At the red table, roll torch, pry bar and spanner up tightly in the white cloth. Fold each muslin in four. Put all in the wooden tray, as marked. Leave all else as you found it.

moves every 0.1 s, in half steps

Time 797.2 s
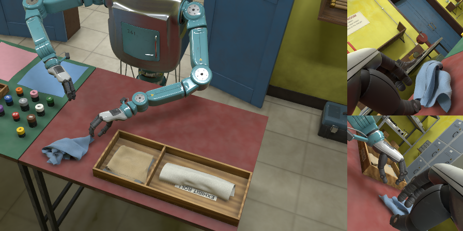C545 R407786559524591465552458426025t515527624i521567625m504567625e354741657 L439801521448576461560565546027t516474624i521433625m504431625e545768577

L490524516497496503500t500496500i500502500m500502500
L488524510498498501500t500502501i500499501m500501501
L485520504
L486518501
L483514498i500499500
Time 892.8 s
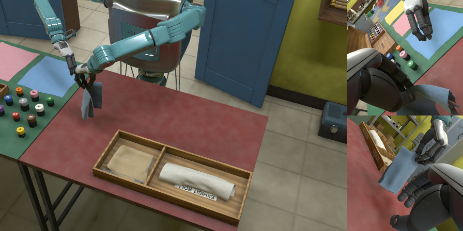C545 R403783599520591464543459420026t515527624i522567625m504567625e351738698 L428768557500600500591500459000t514458623i520444624m504443624e511708575

hold
hold
hold
hold
hold
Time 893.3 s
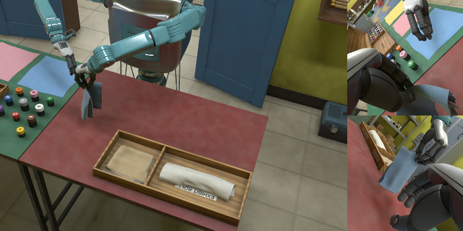C545 R403783599520591464543459420026t515527624i522567625m504567625e351738698 L428768557500600500591500459000t514458623i520444624m504443624e511708575

hold
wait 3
L504500499500496503500
L506500498499490506500
L509498498500484510500
L509498498502480512500
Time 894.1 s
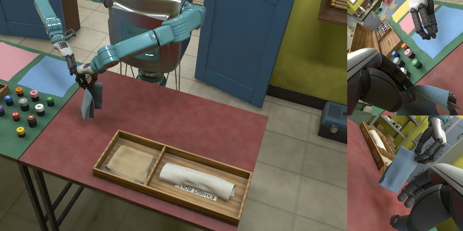C545 R403783599520591464543459420026t515527624i522567625m504567625e351738698 L429768556495600500594505467000t514458623i520444624m504443624e515706574

L509500498500478513500
L510500497501478514500
L510500497501478514500
L510498497501478514500
L509498498502478512500
